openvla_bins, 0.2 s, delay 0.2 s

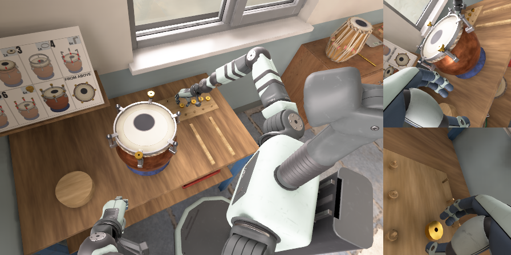R -48 -132 1243, -13 54 83, -93 -36 9, 38, tips 13 14 104, 20 65 105, 5 65 105, -8 34 55. L -193 253 634, -10 54 84, 9 84 -53, 43, tips 13 -12 105, 20 -67 105, 5 -67 105, -8 -34 55. Base. Camera 1012, 13 -54 -83

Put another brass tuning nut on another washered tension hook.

128 129 129 128 128 128 119 128 129 128 128 127 128 128 128 128 128 128 128 128 128 128 128 128 128 136 128 128 128 128 128 128 128 128 128 128 128 128 128 128 128
